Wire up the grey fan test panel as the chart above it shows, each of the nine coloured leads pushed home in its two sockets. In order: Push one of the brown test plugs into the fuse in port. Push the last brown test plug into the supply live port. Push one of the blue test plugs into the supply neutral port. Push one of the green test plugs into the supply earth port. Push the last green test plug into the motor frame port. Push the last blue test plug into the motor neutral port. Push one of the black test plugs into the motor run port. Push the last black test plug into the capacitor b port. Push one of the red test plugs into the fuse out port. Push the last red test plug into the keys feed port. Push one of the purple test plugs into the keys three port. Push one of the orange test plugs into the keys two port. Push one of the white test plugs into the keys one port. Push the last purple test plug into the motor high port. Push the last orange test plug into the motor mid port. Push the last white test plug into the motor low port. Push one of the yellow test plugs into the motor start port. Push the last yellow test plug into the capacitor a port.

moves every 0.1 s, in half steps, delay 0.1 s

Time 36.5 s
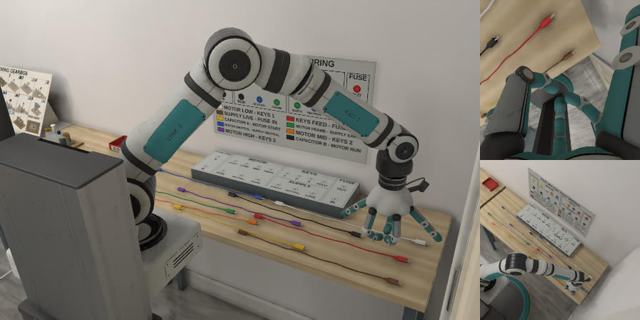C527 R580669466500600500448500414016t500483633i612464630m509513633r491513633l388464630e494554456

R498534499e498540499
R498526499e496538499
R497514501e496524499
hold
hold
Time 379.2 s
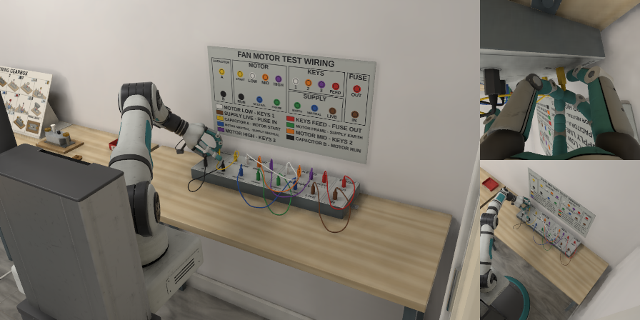C527 R472681625581559505550427546000t500496632i532489648m506505634r495506633l389464629e429597531

R502502497t500489501i578475487m501506499r497505499
R502498497t500485501i571477479m504509498r494509499
R499504494t500485500i556471473m507511498r493511499
R495502497495500504500i546471473m507509500r494509500
R489498498493498510500t500492500i540470470m506508501r494508501
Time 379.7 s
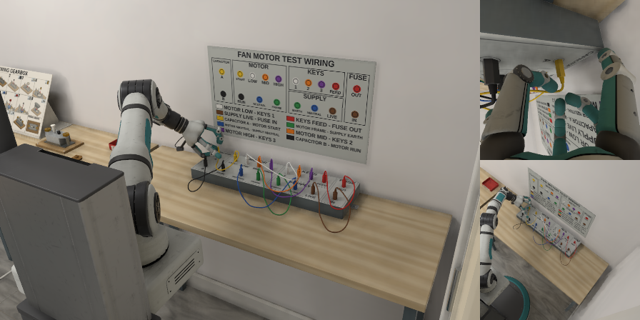C527 R472679625580560505551427546026t500478633i606470636m512517631r488516632l387463629e428595531

R487468498496500519500t500492500i511491488m506508501r494508501
R481448492497500532500t500492501i499499500m506508501r494508501
R478438493497500544500
R480438494496500548500i500501500
R482452490497498539500
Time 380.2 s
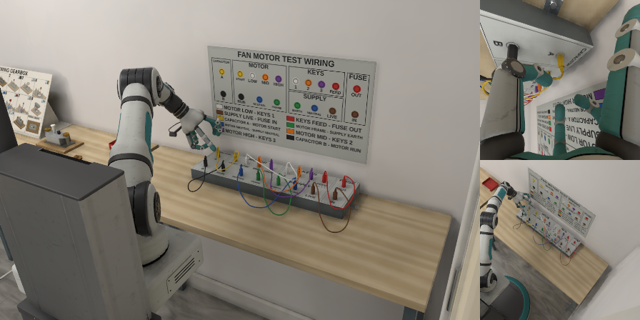C527 R466668624558581503570448548048t500468633i611463631m519526633r481526633l387463629e433584525

R482468480497496529500
R475468466494494530500
R464460454494492537500
R453462441494488537500
R444472430493484532500
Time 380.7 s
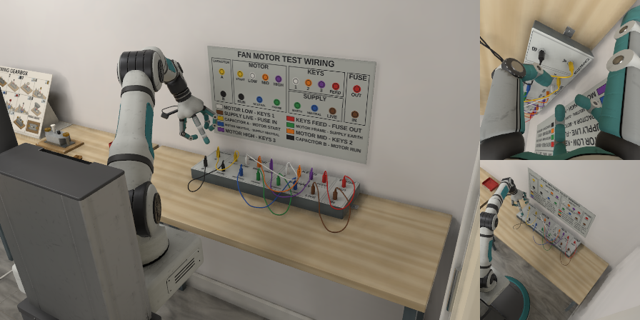C527 R456659615531595503579473555049t500468634i611464631m519527633r481526633l387463629e436569515

R435484422493480524500
R429494416493480517500
R426498413493478514500
R424498412494478513500
R427498412495478514500
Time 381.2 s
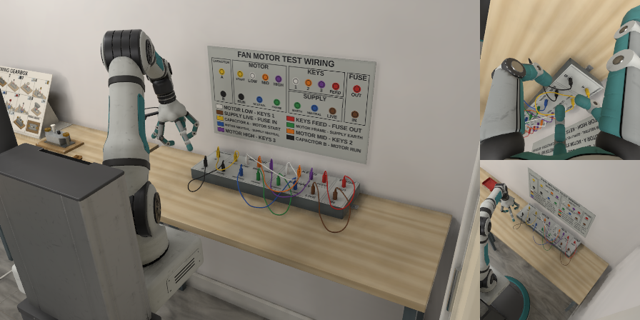C527 R435657590513599502568490573049t500468634i611464631m519527633r481526633l387463629e432555498

R427498412495478514500
R426498413495478514500
R425500415497480512500
R428500417498482511500
R435498424499486509500
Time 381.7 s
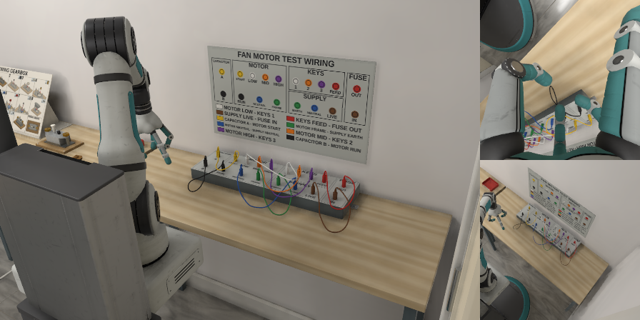C527 R415658568503600501554498584049t500468634i611464631m519527633r481526633l387463629e429546481

R453498441498492506500
R468498461499496504500
R484498482
hold
hold
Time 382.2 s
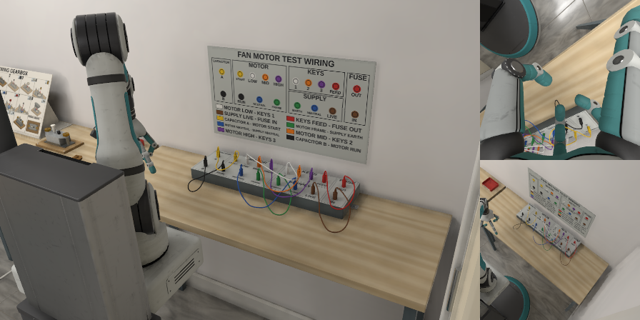C527 R408657561500600501551499586049t500468634i611464631m519527633r481526633l387463629e429544474

hold
hold
hold
hold
hold
